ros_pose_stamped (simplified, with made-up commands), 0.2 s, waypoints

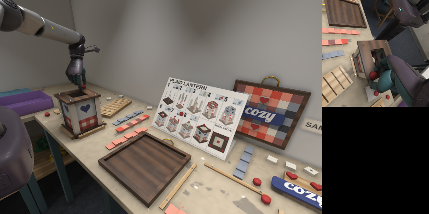R 446 454 215, 18 19 -97, -67 -70 -26, 21, tips 15 22 124, 15 72 125, 7 43 72, -10 41 61, -22 39 55. Base. Camera 152 -400 466, 67 62 -41, 69 -72 4
pose: {position: {x: 0.4457, y: 0.4541, z: 0.2152}, orientation: {x: -0.920, y: 0.370, z: -0.049, w: 0.120}}
gripper: {position: 0.0207}
thumb: {thumb_x: 0.0150, thumb_y: 0.0218, thumb_z: 0.1243}
index: {index_x: 0.0149, index_y: 0.0718, index_z: 0.1252}
middle: {middle_x: 0.0067, middle_y: 0.0430, middle_z: 0.0722}
ring: {ring_x: -0.0099, ring_y: 0.0409, ring_z: 0.0613}
little: {little_x: -0.0219, little_y: 0.0391, little_z: 0.0555}
base: {forward: 0.0000, left: 0.0000, turn_left: 0.000}

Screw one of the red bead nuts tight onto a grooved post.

pose: {position: {x: 0.4459, y: 0.4540, z: 0.2375}, orientation: {x: -0.966, y: 0.225, z: -0.029, w: 0.126}}
gripper: {position: 0.0203}
thumb: {thumb_x: 0.0152, thumb_y: 0.0215, thumb_z: 0.1243}
index: {index_x: 0.0149, index_y: 0.0722, index_z: 0.1252}
middle: {middle_x: 0.0066, middle_y: 0.0434, middle_z: 0.0738}
ring: {ring_x: -0.0099, ring_y: 0.0413, ring_z: 0.0647}
little: {little_x: -0.0208, little_y: 0.0392, little_z: 0.0584}
base: {forward: -0.0001, left: 0.0003, turn_left: 0.000}
